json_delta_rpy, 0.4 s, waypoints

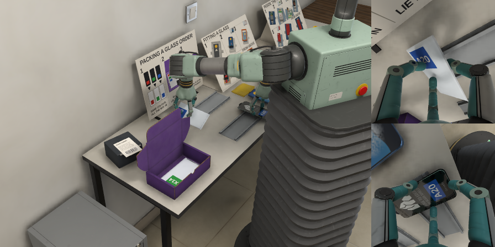R 425 -19 36, 0 0 -100, -87 49 0, 73, tips 0 -44 146, 38 21 146, -40 24 146. L 549 322 34, 0 0 -100, 51 -86 0, 42, tips 0 37 145, 21 -13 144, -21 -13 143. Base. Camera -915 899 1134, 75 -29 -60, -37 -93 0

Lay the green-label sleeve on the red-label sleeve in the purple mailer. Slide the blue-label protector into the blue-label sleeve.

{"right": {"position": {"x": -0.7, "y": 0.2, "z": 18.2}, "rotation": {"roll": -0.1, "pitch": 0.0, "yaw": 0.0}, "grip": 0.41, "thumb": {"thumb_x": 0.0, "thumb_y": 7.1, "thumb_z": -1.1}, "index": {"index_x": -10.4, "index_y": -4.8, "index_z": -2.0}, "middle": {"middle_x": 11.8, "middle_y": -7.5, "middle_z": -2.0}}, "left": {"position": {"x": 0.0, "y": 0.9, "z": 19.1}, "grip": 0.41, "thumb": {"thumb_x": 0.0, "thumb_y": -0.2, "thumb_z": 0.9}, "index": {"index_x": 11.2, "index_y": -5.3, "index_z": 2.8}, "middle": {"middle_x": -11.1, "middle_y": -5.4, "middle_z": 2.9}}, "base": {"forward": 0.1, "left": -0.1, "turn_left": 0.0}}
